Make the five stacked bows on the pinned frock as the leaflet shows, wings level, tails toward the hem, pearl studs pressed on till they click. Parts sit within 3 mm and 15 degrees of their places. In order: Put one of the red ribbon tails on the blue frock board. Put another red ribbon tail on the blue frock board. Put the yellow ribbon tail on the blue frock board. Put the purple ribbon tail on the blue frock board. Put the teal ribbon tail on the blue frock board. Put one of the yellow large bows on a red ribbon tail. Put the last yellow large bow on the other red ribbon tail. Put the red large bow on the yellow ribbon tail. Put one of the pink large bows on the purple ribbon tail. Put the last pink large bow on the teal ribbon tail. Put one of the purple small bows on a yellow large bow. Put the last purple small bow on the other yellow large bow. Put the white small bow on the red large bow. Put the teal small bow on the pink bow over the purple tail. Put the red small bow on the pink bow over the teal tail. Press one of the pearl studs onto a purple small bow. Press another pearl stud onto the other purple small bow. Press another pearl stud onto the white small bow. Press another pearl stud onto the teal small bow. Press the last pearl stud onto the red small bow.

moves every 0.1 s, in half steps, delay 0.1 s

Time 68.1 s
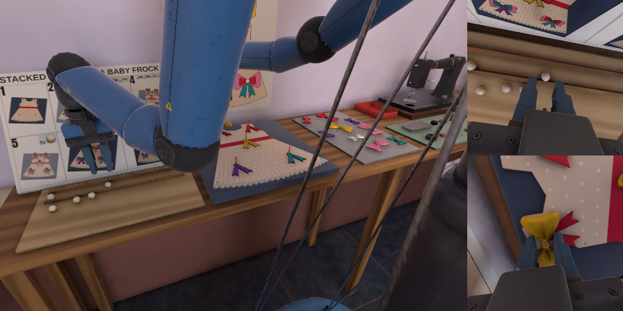C530 R485585452500600500536500407024e547511403 L418581376500600500593500536024e481539331

R500516500
R500510500
R500506500
hold
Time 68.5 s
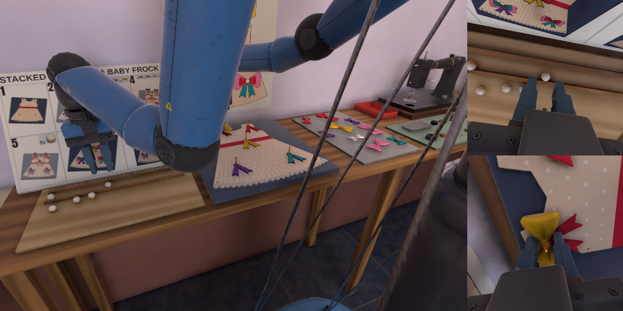C530 R485588452500600500536500407024e545510404 L418581376500600500593500536024e481539331

hold
R502500499500500500515
R502500499500500500509
hold
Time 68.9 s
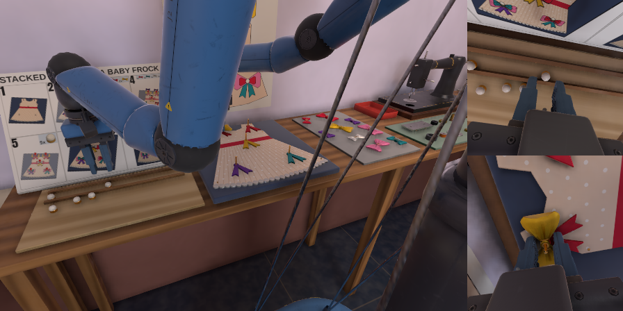C530 R485588452500600500536500407024e546510403 L418581376500600500593500536024e481539331

hold
hold
hold
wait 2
R500486500
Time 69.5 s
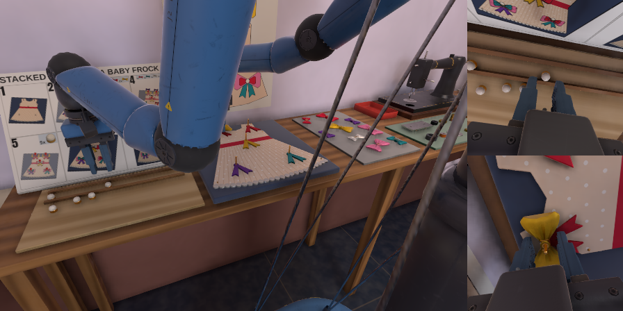C530 R485588452500600500536500407033e546510403 L418581376500600500593500536024e481539331

R503470501
R518460501500504500500
R541456504500510500500
R571472508500518500500
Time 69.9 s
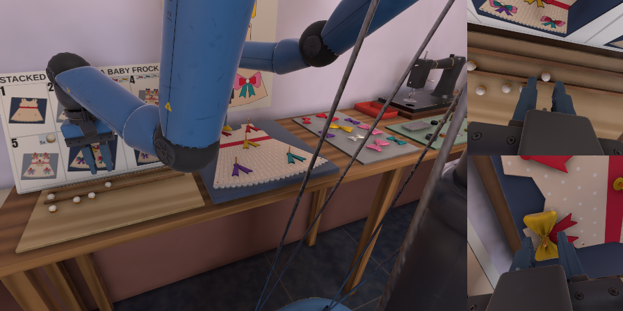C530 R489580452500600500533500405033e551516401 L417581376500600500593500536024e481539331

R596490510500524500504
R608500511499526498500
R609502513499528498500
R608502511500528500500
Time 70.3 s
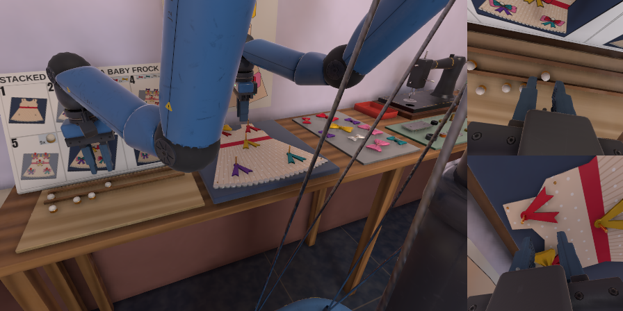C530 R509579454500600500516500401037e562525397 L418581376500600500593500536024e481539331

R608500511500526500500
R608500511499526498500
R608502511499528498500
R608502511499528498500
